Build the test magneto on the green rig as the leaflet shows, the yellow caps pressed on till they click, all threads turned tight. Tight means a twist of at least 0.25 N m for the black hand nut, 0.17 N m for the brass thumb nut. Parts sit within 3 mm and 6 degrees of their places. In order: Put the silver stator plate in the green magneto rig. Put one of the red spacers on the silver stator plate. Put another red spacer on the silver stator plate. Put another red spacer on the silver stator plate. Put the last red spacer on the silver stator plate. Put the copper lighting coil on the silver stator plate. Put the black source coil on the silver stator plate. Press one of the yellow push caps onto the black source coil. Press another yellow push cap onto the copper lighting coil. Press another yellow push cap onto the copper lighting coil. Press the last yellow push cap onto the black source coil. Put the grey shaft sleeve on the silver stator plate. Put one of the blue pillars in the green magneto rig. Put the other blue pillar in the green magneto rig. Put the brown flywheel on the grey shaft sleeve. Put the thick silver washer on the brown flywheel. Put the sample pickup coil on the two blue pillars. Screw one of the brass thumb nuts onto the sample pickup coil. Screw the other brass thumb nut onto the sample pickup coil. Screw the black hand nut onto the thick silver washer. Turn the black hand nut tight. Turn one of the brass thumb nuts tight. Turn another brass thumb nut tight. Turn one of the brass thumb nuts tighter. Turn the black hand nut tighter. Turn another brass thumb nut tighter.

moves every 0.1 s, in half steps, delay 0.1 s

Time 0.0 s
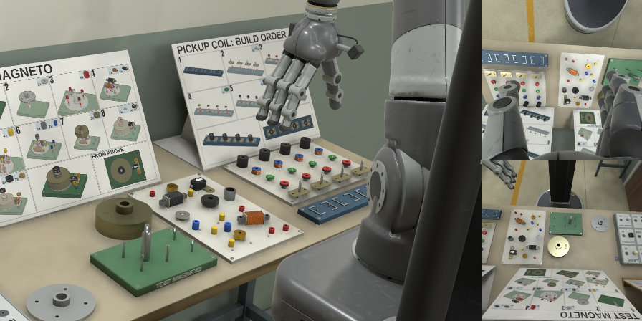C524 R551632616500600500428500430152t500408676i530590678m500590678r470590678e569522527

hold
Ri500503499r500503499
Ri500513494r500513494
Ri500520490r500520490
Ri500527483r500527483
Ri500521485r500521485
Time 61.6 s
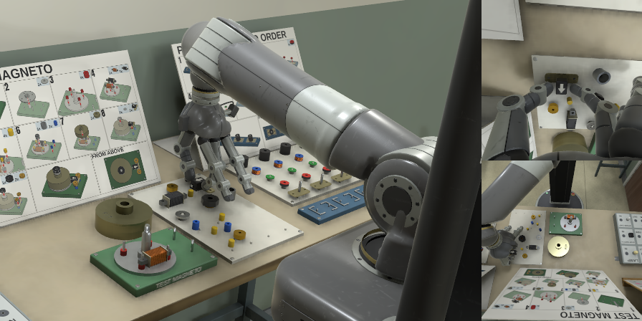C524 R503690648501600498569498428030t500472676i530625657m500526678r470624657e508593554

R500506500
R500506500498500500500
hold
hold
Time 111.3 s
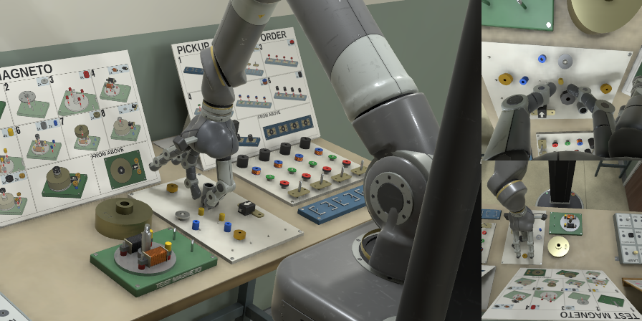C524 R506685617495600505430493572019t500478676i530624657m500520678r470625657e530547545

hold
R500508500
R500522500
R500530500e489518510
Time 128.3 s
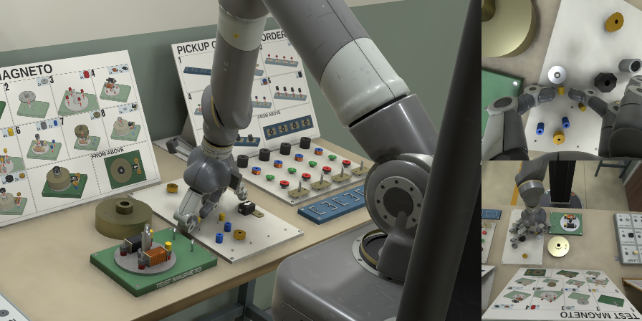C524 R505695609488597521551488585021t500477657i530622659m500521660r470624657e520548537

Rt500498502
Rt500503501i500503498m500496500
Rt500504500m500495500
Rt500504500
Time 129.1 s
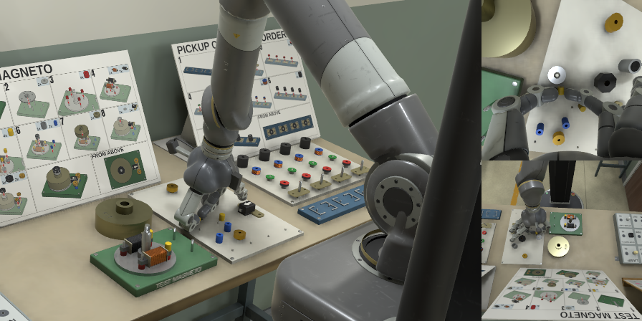C524 R505696609488597521551488585007t500483657i530625657m500513660r470624657e521548537

Rt500498501m500499500
Rt500499499i500497503m500498498r500497503
Ri500494505r500494505
Rt500502500i500493506m500497499r500493506
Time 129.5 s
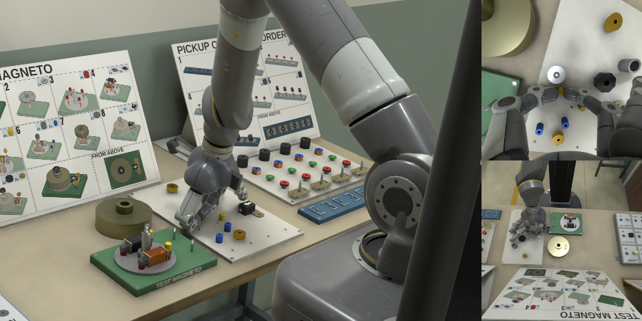C524 R505696609488597521551488585006t500483657i530622659m500512659r470622659e521548537

Ri500492506r500493506
Ri500493505r500493505
Rt500501500i500494504r500496503
Ri500496503
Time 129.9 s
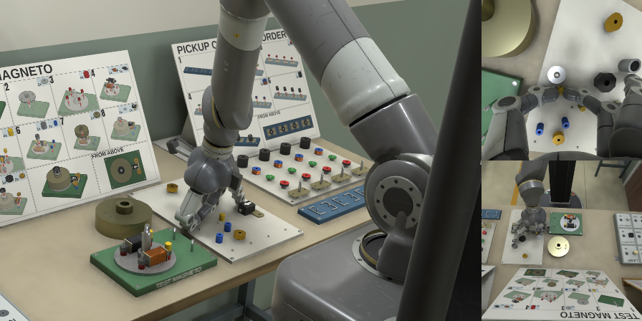C524 R505695609488597521551488585005t500483657i530613666m500512660r470613666e521548537

Rr500497502
hold
hold
R500496500
R500490500
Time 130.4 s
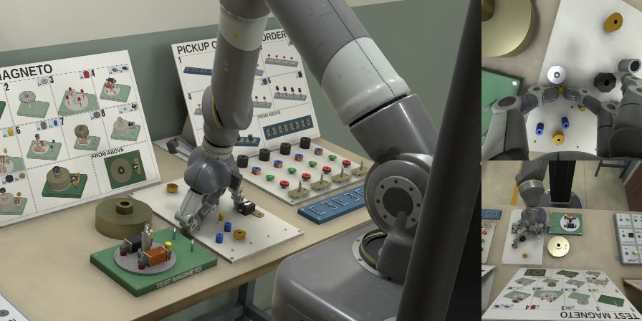C524 R505695609488597521551488585005t500483657i530611668m500511660r470611668e521548537

R500484500
R502482500499502498500t500502499
R506482499497508495500
R511482498494514490500
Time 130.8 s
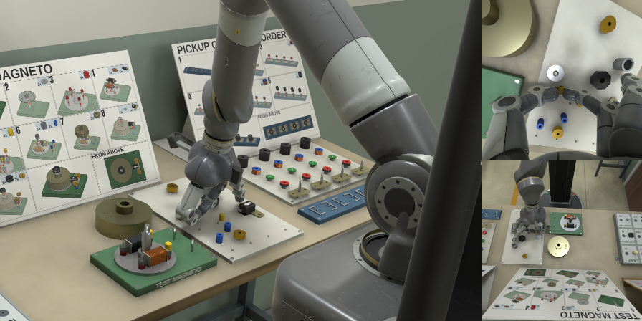C524 R506692609490597520553488584005t500483657i530611668m500511660r470611668e519547534

R519486498491520485500
R527494500488526481500
R533498500483532477500
R535498500481536477500
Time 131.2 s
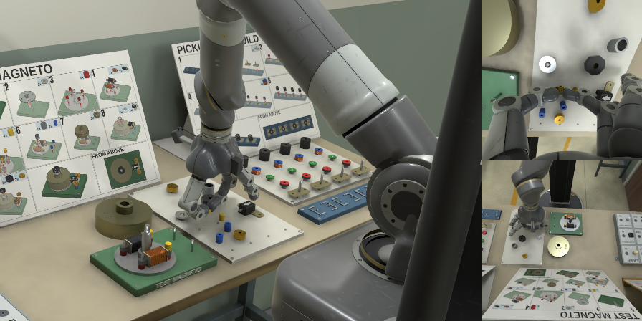C524 R512690608506599512567487573005t500483657i530611668m500511660r470611668e508554528

R537498501479536476500
R539500501477536478500
R539500501476538480500
R541500502476538482500
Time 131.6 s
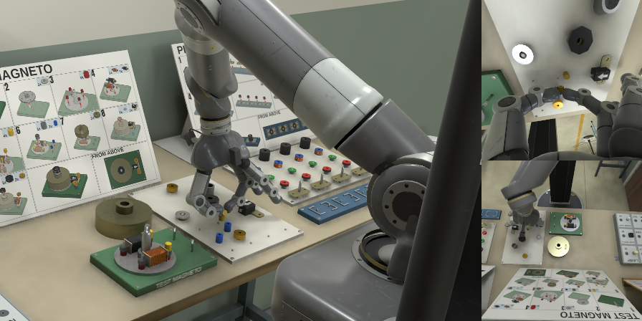C524 R520689608523597491583486554004t500483657i530611668m500511660r470611668e502566532

R541500502473536483500
R541500502473536485500
R541502502472538489500
R541502502471538491500
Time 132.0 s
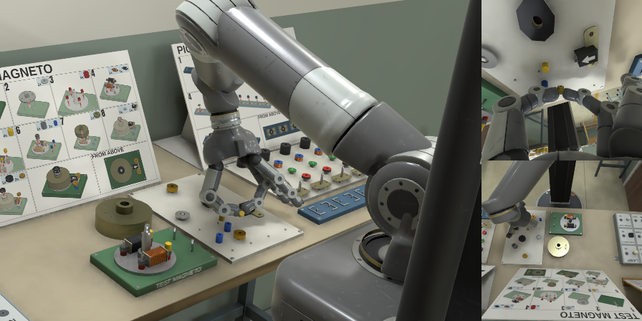C524 R529689608527590466593484532004t500483657i530611668m500511660r470611668e506577546

R543500502469536492500
R543500500469536492500
R541502500472536495500
R537504501474534498500
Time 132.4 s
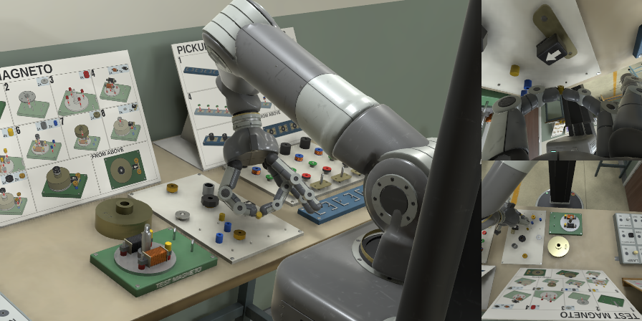C524 R537688607519579441598483509004t500483657i530611668m500511660r470611668e517587561

R531510501478526499500
R523518499485518501500
R511520498491510502500
R502520499
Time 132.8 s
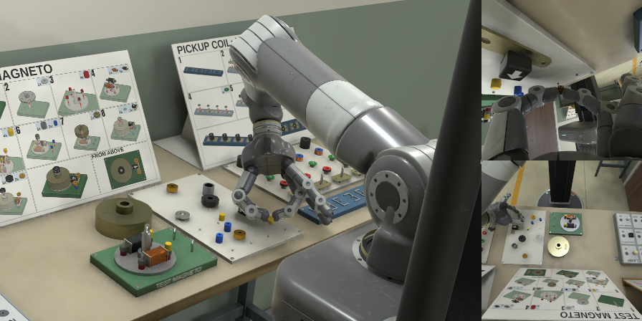C524 R542691607510571430598482496004t500483657i530611668m500511660r470611668e527595569

R500522500
R500518500
R501510502
R501506506
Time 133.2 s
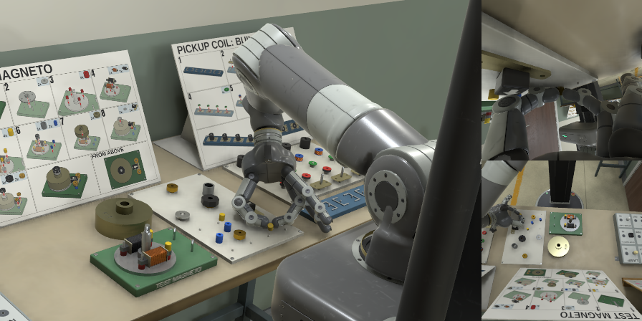C524 R542694607510570430598483496005t500484657i530611668m500511660r470611668e528598570

hold
hold
hold
Rt500501500m500499500
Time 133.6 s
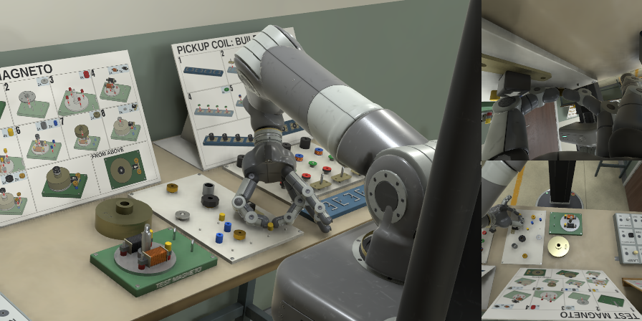C524 R542695608509571430599483496004t500484657i530611668m500511660r470611668e528598570

Rt500500501m500499500
Rt500498500m500502500
Rt500497500m500503500
Rt500495500m500504500
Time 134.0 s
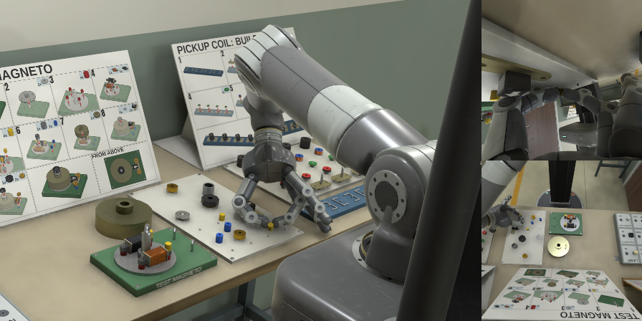C524 R542695608509571430599483496006t500484656i530611668m500513660r470611668e528598570

Rt500491501i500504497m500508500r500504497
Rt500490502i500509494m500507500r500509494
Rt500489503i500510492r500511492
Rt500491503i500508493r500508493
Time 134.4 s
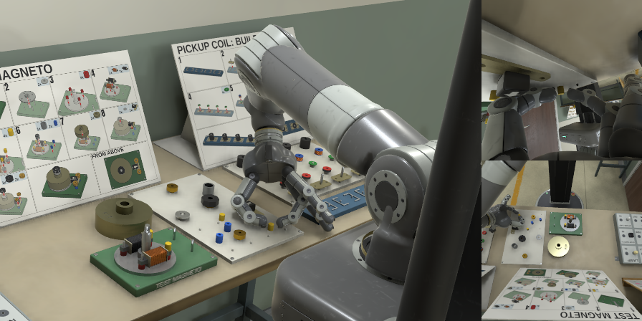C524 R542695608509571430599483496020t500477656i530619662m500520660r470619662e528598570

Rt500492503i500505495m500501500r500505496
R498496500t500493504i500504497r500503497
R498482500t500493504r500505496
R499470498506498499500
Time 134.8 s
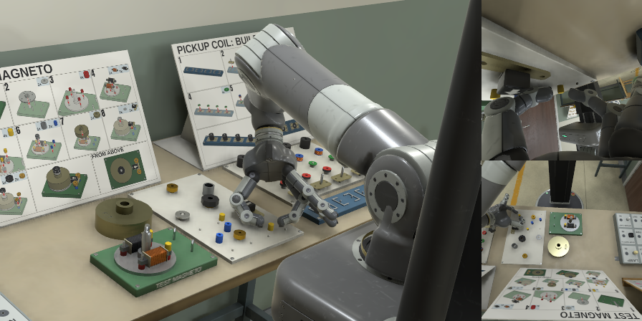C524 R542693608509571430598483496027t500471659i530625657m500521660r470622660e528597570

R499468498516498500500t500504500
R499474496528496503500t500506499r500501499
R499480496542492504500e433420428
R501484494552492505500t500504499e427416410
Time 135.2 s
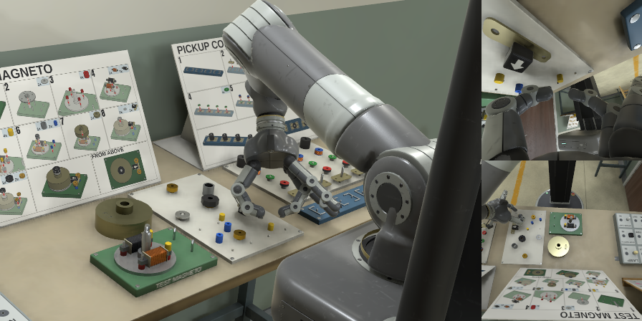C524 R542688608509584446599486496024t500474659i530625657m500521660r470625657e518582560

R499486494556494506500e435416402
R501486494556494506500e446424400
R501488494550496504500e460436410
R499492494541496502500
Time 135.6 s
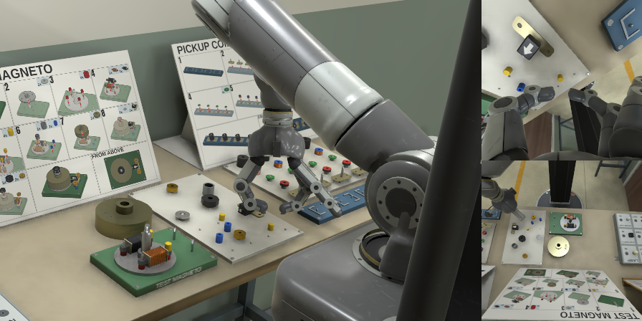C524 R542685607506598483600493496022t500476658i530625657m500521660r470625657e507566540

R499494496531498501500
R500496498520498501500
R500498500510500500500
R500500500
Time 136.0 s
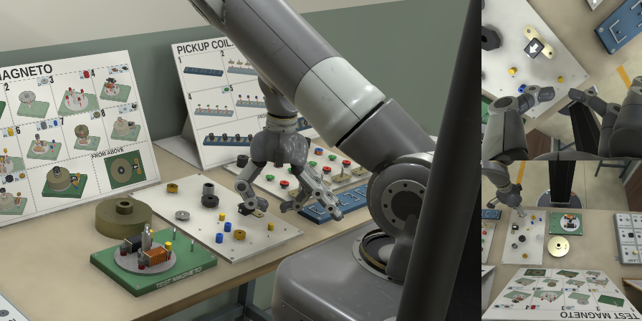C524 R542685607505600499600495496022t500476658i530625657m500521660r470625657e505561532

hold
hold
Rt500499501m500501501
Rt500489510m500511509
Rt500466520m500535519
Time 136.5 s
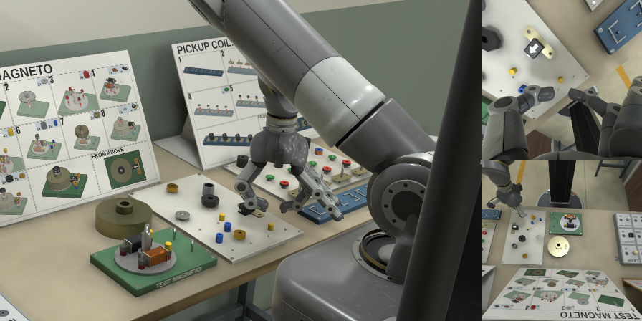C524 R542685607505600500600495496027t500474661i530625657m500524663r470625657e505561532

Rt500446518m500554517
Rt500444507m500549508
Rt500466500
Rt500481496m500517497
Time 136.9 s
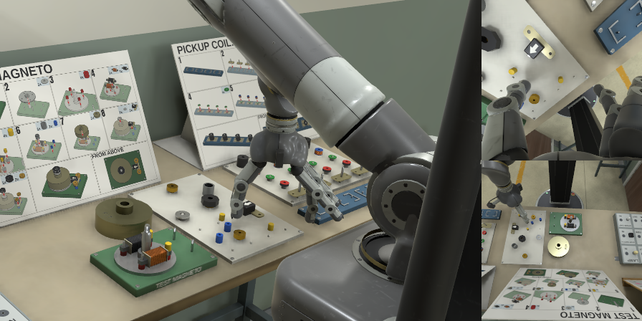C524 R542685607505600500600495496143t500415679i530625657m500582680r470625657e505561532

Rt500492497
hold
R500496500500498500500t500503499m500495499
R500484500500490500500t500511500m500488500
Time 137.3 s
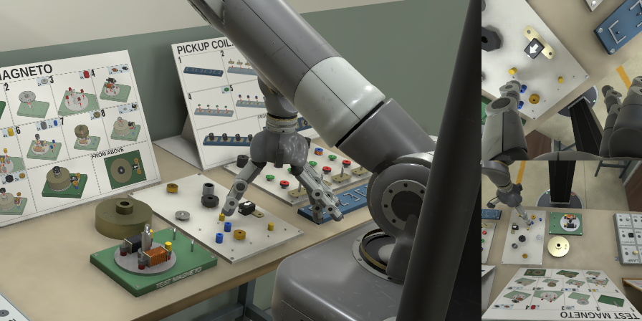C524 R542684607505600500600495496152t500410676i530625657m500588678r470625657e505561532

R500476500500478500500t500511500m500489500
R501482502500456498500t500510499m500489499
R501494504500440498500t500507499m500489499
R501500504500434498500t500507500m500489500
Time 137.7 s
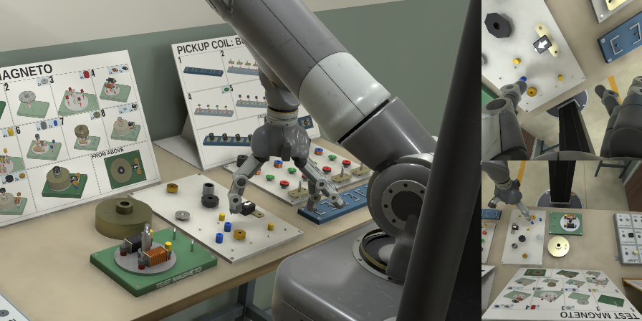C524 R542681608506600502596494527125t500423676i530625657m500572678r470625657e510555531

R500506502500442498500t500506500m500488500
R500516500500462498500t500507499m500487500
R500522500500482500500t500508499m500488500
R500516500500494500500t500508499m500488500
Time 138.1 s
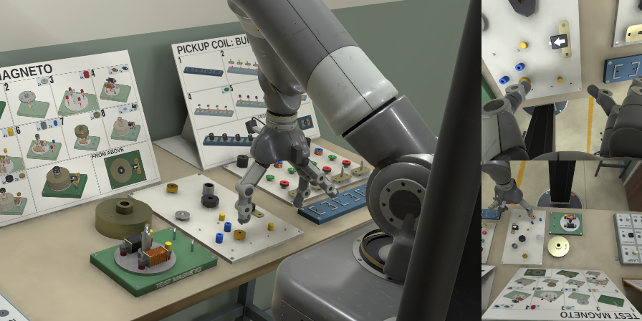C524 R542684608506600504583493555102t500431676i530625657m500557678r470625657e513552534

Rt500509500m500488500
Rt500509500m500488500
Rt500510500m500488500
Rt500510500m500488500
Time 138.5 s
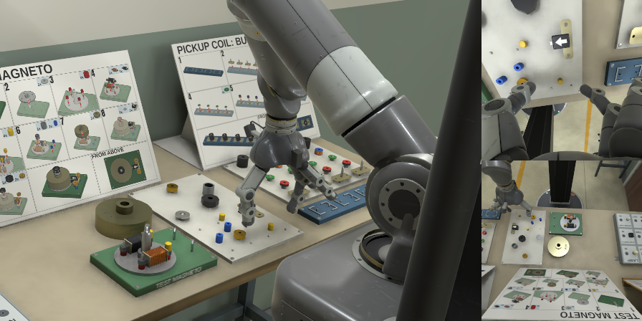C524 R542685608506600504583493556078t500441676i530625657m500542678r470625657e513552534

Rt500510500m500488500
Rt500511500m500488500
Rt500512500m500488500
Rt500512500m500489500
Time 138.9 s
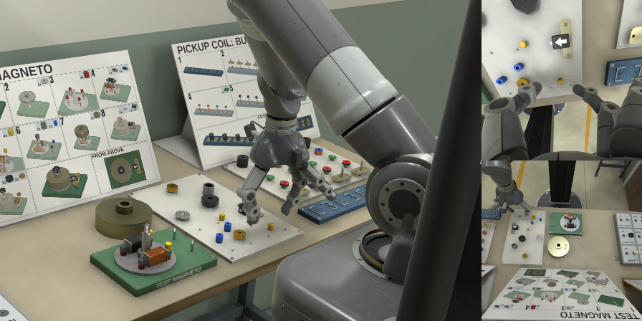C524 R542685608506600504583493556051t500453676i530625657m500527678r470625657e513552534

Rt500512500m500495500
Rt500512500m500496500
Rt500512500
Rt500512500
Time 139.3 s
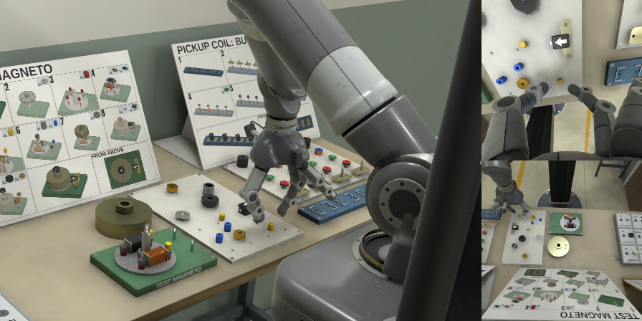C524 R542685608506600504583493556031t500467676i530625657m500521678r470625657e513552534

Rt500505500m500498500
Rt500507497i500498502m500486495r500497503
Rt500505500i500500499m500501500r500500499
Rm500504501r500501499
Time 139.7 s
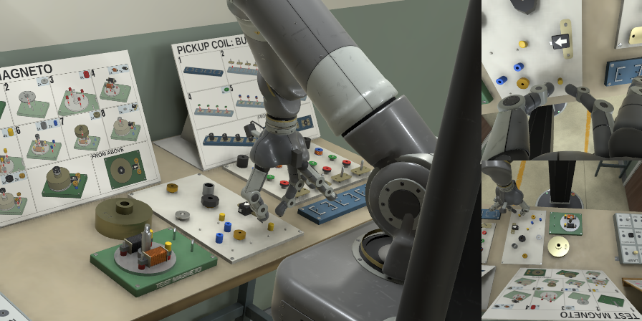C524 R542685608506600504583493556015t500476675i530623659m500513676r470623659e513552534

Rr500502498
Rt500504498i500502498m500492497r500498502
Rt500501500i500505496m500501500r500500501
hold
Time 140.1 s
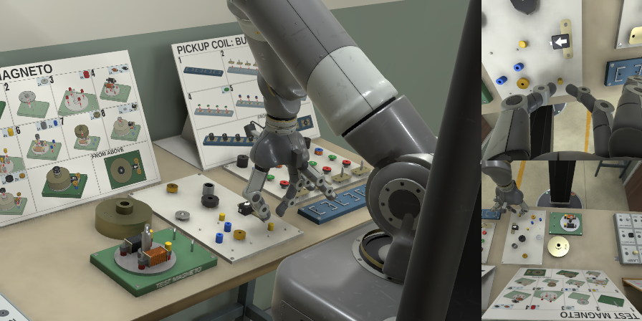C524 R542685608506600504583493556013t500479675i530620661m500515676r470624658e513552534

Rm500505502r500501499
hold
R500512500
R500526500i500502498r500503498
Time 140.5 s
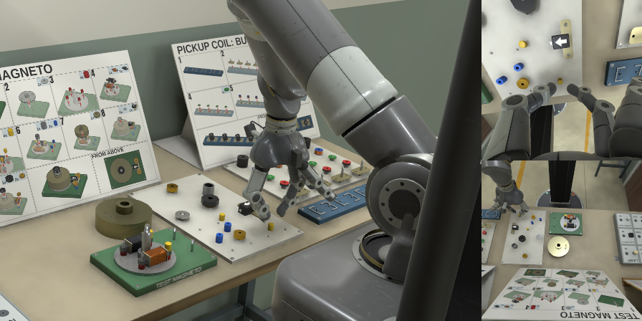C524 R542686608506600504583493556019t500478676i530623658m500520678r470622659e513553534

R500530500
R500524500r500502498
R500514500r500501499
R500506500i500503497
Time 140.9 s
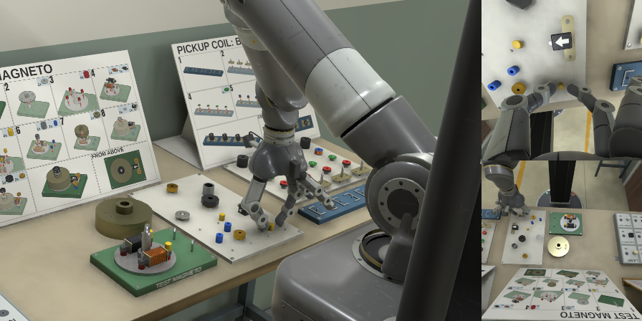C524 R542691608506600504583493556019t500478675i530623659m500520678r470625656e512556537

hold
hold
Rt500499501
R500500500
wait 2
Rt500504500i500502498m500496500
Rt500505500m500495500
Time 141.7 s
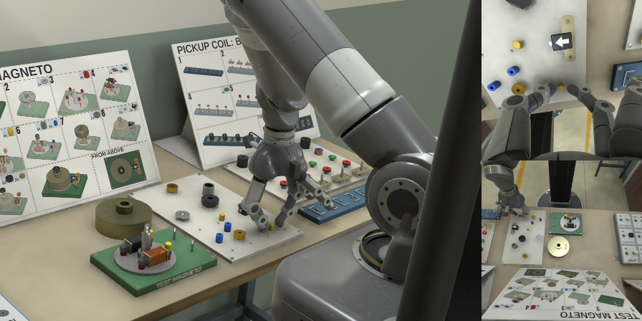C524 R542691608506600504583493556017t500479676i530622659m500519678r470625657e513556537

Rt500505500m500495500
Rt500505500m500495500
Rt500505500m500495500
Rt500501500m500497499r500499501
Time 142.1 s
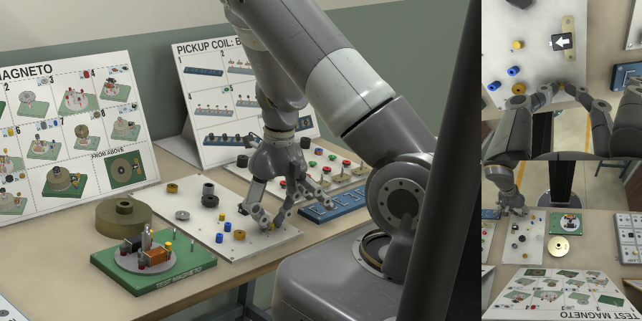C524 R542691608506600504583493556008t500483676i530621660m500515679r470625657e513556537

Rt500501499i500501499m500497498r500496504
Ri500499500r500494505
hold
R500494500i500501499
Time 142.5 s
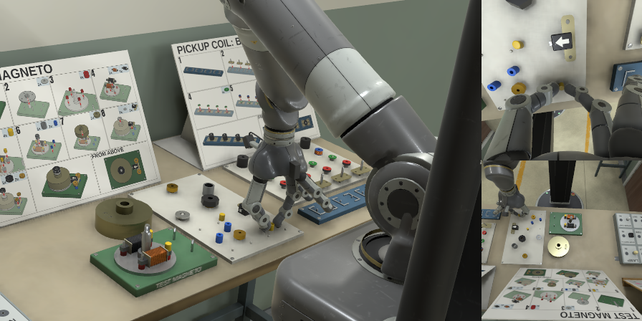C524 R542691608506600504583493556008t500483676i530617664m500515678r470619662e513556537

R500486500i500503498r500497502
R497476497500496500500
R492472492500492500500
R480476481500484500500
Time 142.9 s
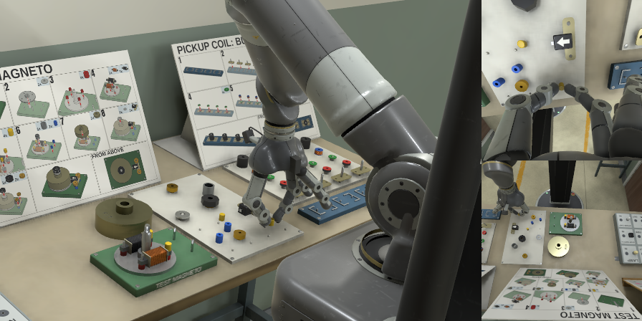C524 R541686607506600504581493558009t500483676i530619662m500515678r470617663e513552534

R466480469500474500500
R453482458500464500500e499470454
R444482451500456500500
R436480443498450500500
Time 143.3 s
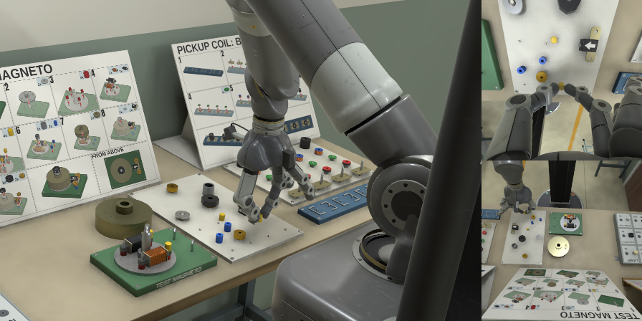C524 R532682599504600506563493577009t500483676i530620662m500515678r470616663e514545524

R429478437498444500500
R427478435500442500500
R427478435500444500500
R427478435498444500500
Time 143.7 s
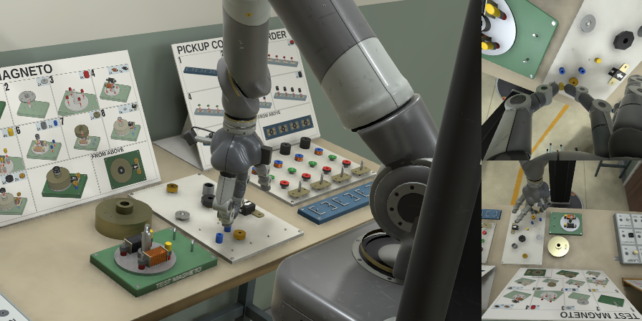C524 R516677585502600507525493597009t500483676i530620662m500515678r470616663e518536512

R425478434498442500500
R425478434498442500500
R427476435498444500500
R429476437500444500500e517480463
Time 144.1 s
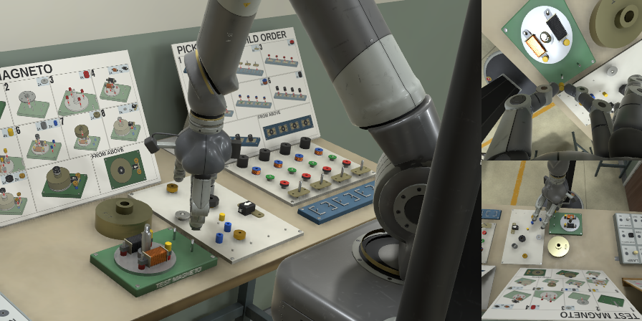C524 R500672570499600507481493598009t500483676i530620662m500515678r470616663e523530502

R431480438500444502500e514484466
R436490443498450501500e510492478
R444500451498458500500e501498488
R461520466500470500500
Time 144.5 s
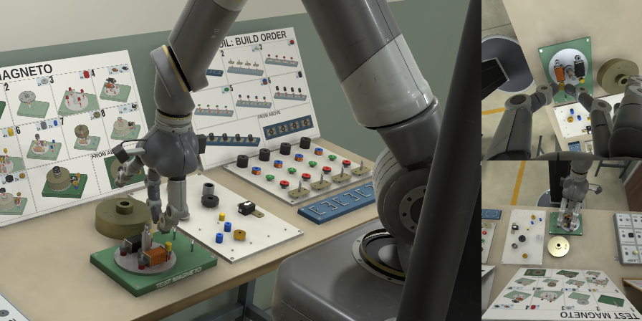C524 R486669558496600506445493583009t500483676i530620662m500515678r470616663e524528497

R475538477500480502500
R488540489
R497530497500498500500
R500516498
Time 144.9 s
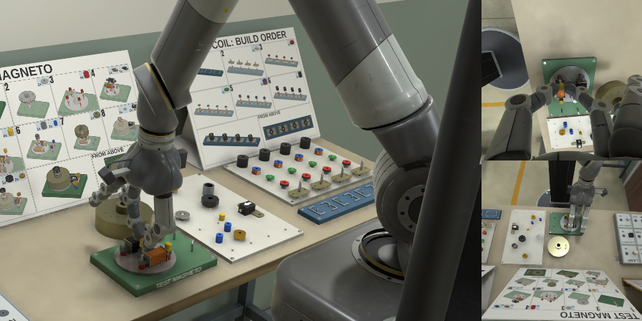C524 R482677554496600505438493578009t500483676i530620662m500515678r470616663e520531499

hold
R502500500500500502500
hold
hold
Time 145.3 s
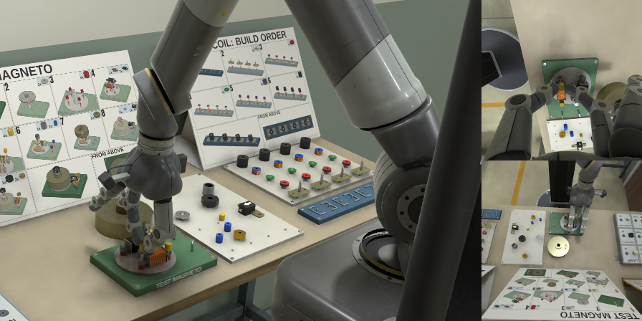C524 R482678554495600505438493578009t500483676i530620662m500515678r470616663e520531499

R500510500
R500520500
R500520500
R500516500
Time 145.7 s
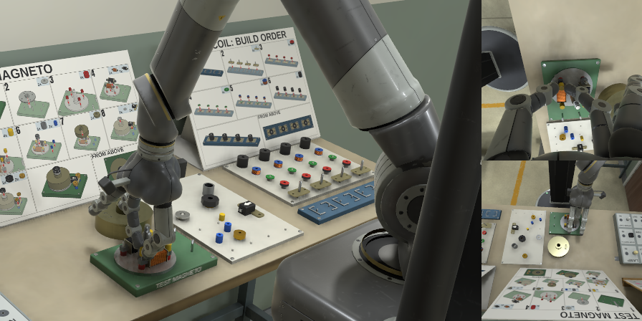C524 R482681554495600505438493578009t500483676i530620662m500515678r470616663e518533501

hold
hold
hold
Rm500498499r500499501
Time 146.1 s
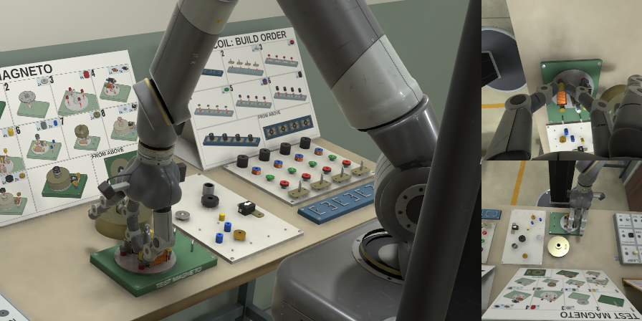C524 R482682554495600505438493578009t500483676i530620662m500515678r470616663e518533501

Rt500501500m500499500
Rt500499500m500501500r500500499
Rt500497500m500502500r500501499
Rt500496500m500503500r500501499
Rm500503500
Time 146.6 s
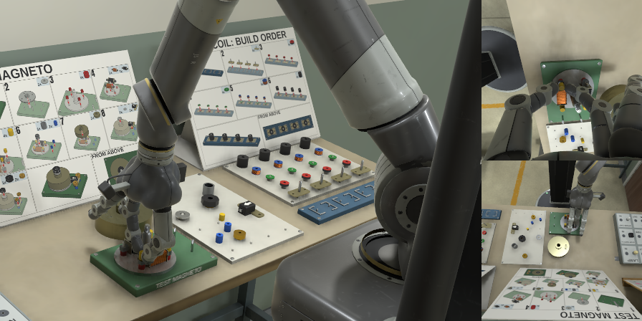C524 R482682554495600505438493578012t500481676i530620662m500516678r470616663e518533501

Ri500502498r500503498
Ri500503497r500505496
R502498500t500499500i500504496m500501500r500506496
R503488497r500505496
